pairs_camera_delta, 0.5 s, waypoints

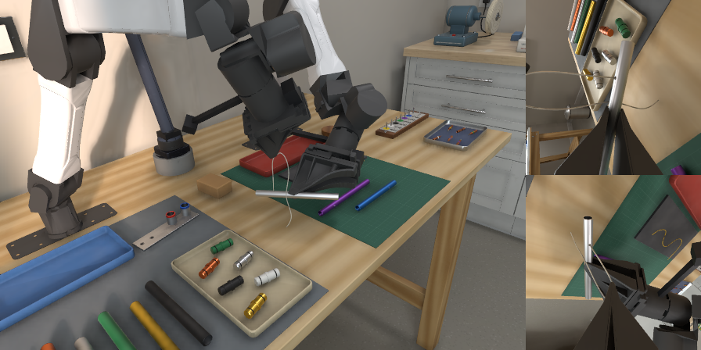R 13 -37 636, 46 54 71, -11 -76 64, 0. L 57 30 674, -44 79 -42, 21 55 81, 11. Camera 417, -7 -88 -47

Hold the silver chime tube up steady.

R: position x=-1 y=+3 z=+1 rotation rx=+0.1 ry=-0.1 rz=+0.2 | L: grip=-10
